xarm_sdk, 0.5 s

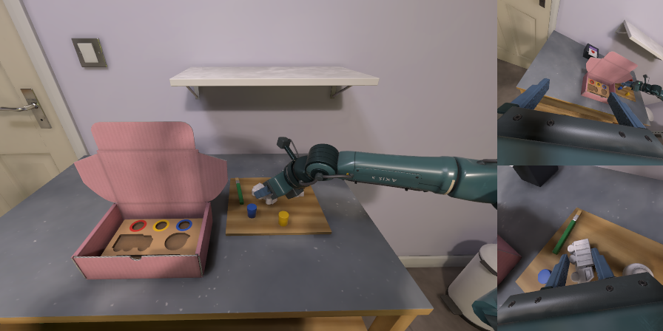R 546 -247 47, 63 30 -71, 43 -91 0, 43. L 348 366 339, 75 -40 -53, -32 -92 24, 110. Base. Head -21 31. Camera 114 -33 416, 80 -31 -51, -36 -93 0
right.set_servo_cartesian([546.2, -247.3, 47.0, -179.7, -44.6, 25.0])
right.set_gripper_position(330)
left.set_servo_cartesian([348.1, 365.5, 338.7, 155.9, -54.6, 0.8])
left.set_gripper_position(850)
base.move(0.0, 0.0, 0.0)
head.move(-21.0, 30.9)

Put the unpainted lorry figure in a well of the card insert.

right.set_servo_cartesian([463.4, -162.0, 103.4, -179.7, -41.6, 42.6])
right.set_gripper_position(293)
left.set_servo_cartesian([347.8, 365.9, 338.6, 155.9, -54.6, 0.9])
base.move(0.0, 0.1, 0.0)
head.move(-20.9, 30.9)
